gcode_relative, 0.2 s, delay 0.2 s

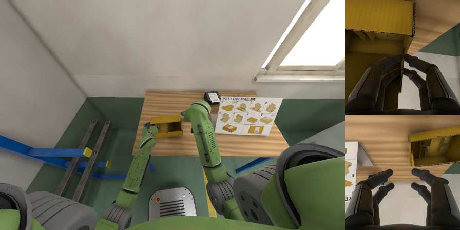R 500 -166 253, 50 -7 -86, 15 99 0, 39, tips 18 -28 146, 18 27 146, -18 28 146, -18 -28 147. L 561 86 119, 81 -1 -58, -2 100 -5, 0, tips 19 8 145, 18 -5 144, -18 -7 145, -18 6 145. Base. Head -7 53. Camera 105 -9 822, 60 -7 -80, -12 -99 0

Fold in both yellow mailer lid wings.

T1 G91 G1 X2.5 Y41.0 Z-13.8 A0.8 B7.7 C2.9 S39.1
T2 G91 G1 X-0.5 Y0.2 Z-0.2 A0.6 B0.0 C0.0 S0.0
T2 M100 (thumb) 0.0 16.8 11.4
T2 M100 (index) 0.0 -21.9 17.4
T2 M100 (middle) 0.0 -22.9 18.5
T2 M100 (ring) 0.0 24.1 18.6
